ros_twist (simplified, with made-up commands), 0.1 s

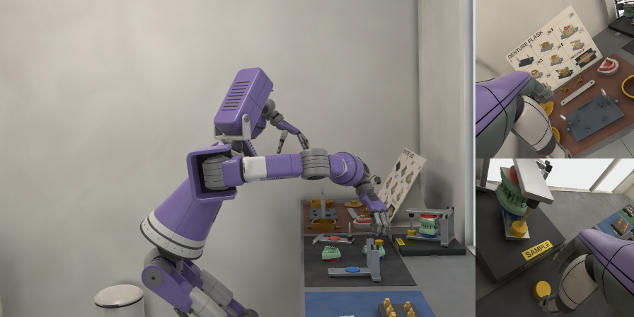R 614 -46 49, 0 -1 -100, 41 -91 1, 44, tips 15 18 125, 21 77 126, 4 77 125, -13 77 122. L 319 419 292, 0 0 -100, -100 0 0, 96, tips 15 12 123, 21 -106 124, 4 -106 125, -13 -107 122. Base. Camera 344 -1876 558, -11 99 -12, 99 11 -6

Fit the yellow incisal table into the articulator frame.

right_twist: {linear: {x: 0.001, y: 0.003, z: -0.078}, angular: {x: 0.00, y: 0.00, z: 0.04}}
right_gripper: {position: 0.045}
right_thumb: {thumb_x: 0.000, thumb_y: 0.000, thumb_z: 0.000}
right_index: {index_x: 0.000, index_y: 0.000, index_z: 0.000}
right_middle: {middle_x: 0.000, middle_y: 0.000, middle_z: 0.000}
right_ring: {ring_x: 0.000, ring_y: 0.000, ring_z: 0.000}
left_twist: {linear: {x: 0.000, y: 0.000, z: 0.000}, angular: {x: 0.00, y: 0.00, z: 0.00}}
left_gripper: {position: 0.096}
left_thumb: {thumb_x: 0.000, thumb_y: 0.000, thumb_z: 0.000}
left_index: {index_x: 0.000, index_y: 0.000, index_z: 0.000}
left_middle: {middle_x: 0.000, middle_y: 0.000, middle_z: 0.000}
left_ring: {ring_x: 0.000, ring_y: 0.000, ring_z: 0.000}
cmd_vel: {linear: {x: 0.000, y: 0.000}, angular: {z: 0.00}}
